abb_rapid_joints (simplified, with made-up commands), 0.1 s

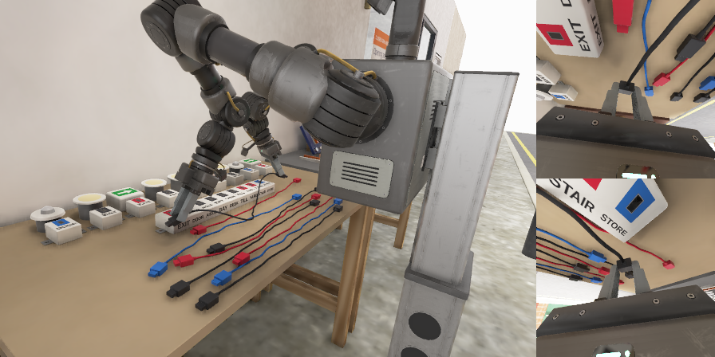R joints 111 5 -140 92 -71 35 107, 480 -238 86, -33 -38 -87, 82 -57 -6, 23. L joints 115 9 -138 126 -70 -1 95, 437 285 83, 12 48 -87, -98 20 -2, 23. Torso joints 746. Base. Camera -130 756 400, 53 -80 -28, -82 -57 7
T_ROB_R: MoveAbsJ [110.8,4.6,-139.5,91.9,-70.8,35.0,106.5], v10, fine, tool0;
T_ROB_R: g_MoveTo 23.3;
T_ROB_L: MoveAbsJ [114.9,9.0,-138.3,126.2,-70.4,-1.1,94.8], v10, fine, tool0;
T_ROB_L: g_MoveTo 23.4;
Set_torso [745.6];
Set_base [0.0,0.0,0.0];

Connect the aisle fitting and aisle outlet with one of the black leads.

T_ROB_R: MoveAbsJ [113.8,8.3,-135.2,92.4,-67.2,33.8,103.0], v300, fine, tool0;
T_ROB_R: g_MoveTo 0.3;
T_ROB_L: MoveAbsJ [119.0,16.7,-134.4,125.9,-66.5,1.8,88.7], v400, fine, tool0;
T_ROB_L: g_MoveTo 0.1;
Set_base [0.1,0.0,0.0];
